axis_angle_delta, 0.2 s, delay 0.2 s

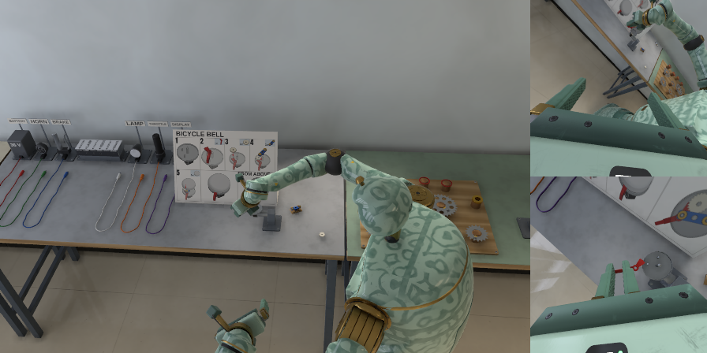R 671 -141 118, 50 -14 -86, -28 -96 0, 15. L 361 323 311, 37 -72 -59, -64 -66 40, 110. Base. Camera -73 882 1433, 38 -63 -67, -88 -48 -5

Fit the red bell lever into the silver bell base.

right position: -0.4 -1.7 -0.5; rotation: -0.04 -0.01 1.00 1.4; gripper: 0.0
left position: 0.0 0.0 0.0
base: 0.0 0.0 0.0
